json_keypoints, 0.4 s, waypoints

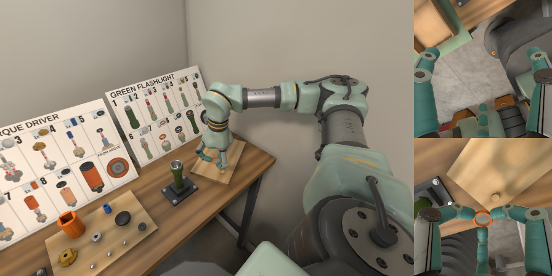R 403 -413 87, 1 0 -100, -80 -60 -1, 27, tips 0 -22 132, 19 10 132, -19 11 132. L 247 191 366, 0 0 -100, 0 -100 0, 142, tips 0 82 147, 71 -41 147, -71 -41 147. Base. Head -44 39. Camera 86 -62 575, 56 -54 -63, -70 -72 0
{"right": {"points": [401.9, -413.2, 207.2, 421.4, -398.7, 87.3, 383.8, -427.1, 87.0], "thumb": [0.0, -21.9, 132.2], "index": [18.5, 10.1, 132.2], "middle": [-19.0, 10.6, 132.1]}, "left": {"points": [247.5, 191.0, 486.1, 247.2, 109.8, 366.2, 247.0, 271.9, 366.0], "thumb": [0.0, 82.0, 146.6], "index": [71.1, -41.0, 146.5], "middle": [-71.1, -41.0, 146.5]}, "base": [0.0, 0.0, 0.000], "head": [-0.770, 0.679]}

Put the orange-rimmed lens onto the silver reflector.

{"right": {"points": [435.5, -329.4, 271.4, 440.0, -313.6, 151.4, 431.2, -344.7, 151.4], "thumb": [0.0, -19.2, 130.8], "index": [14.3, 7.7, 130.1], "middle": [-15.0, 7.6, 130.1]}, "left": {"points": [247.5, 191.9, 486.0, 247.4, 110.5, 366.2, 247.2, 272.6, 365.7]}, "base": [0.0, 0.1, 0.001], "head": [-0.760, 0.679]}
